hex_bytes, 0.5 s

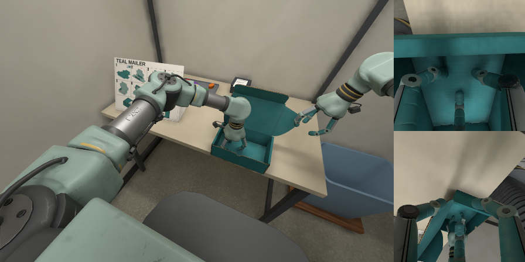R 422 410 417, -26 96 10, -52 -5 -85, 52, tips 0 -34 146, 29 17 146, -29 17 147. L 168 580 446, 5 100 3, -6 -3 100, 47, tips 0 32 146, 27 -15 144, -28 -16 146. Base. Camera 596, 0 73 69, 100 0 0

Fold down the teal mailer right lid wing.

8017F7808800800800A2A8008008008008008008008008007FA80480C800800800D848007757D476B84A7D28B685D7C6800800800
